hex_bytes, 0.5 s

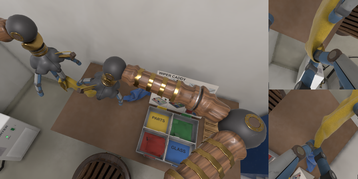R -170 650 328, -37 92 13, 31 0 95, 0, tips 0 -4 181, 115 0 177, -2 11 184, -115 0 177. L -361 593 390, -1 100 0, 79 0 -61, 0, tips 0 8 179, 115 0 178, -11 -3 180, -116 0 177. Base. Camera 1090, 0 88 48, 100 0 0

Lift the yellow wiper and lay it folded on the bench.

80C8036E180954580DFFF80080080080080080080080080080080080080B812882806808776FF3800800800800800800800800800800800800800800800
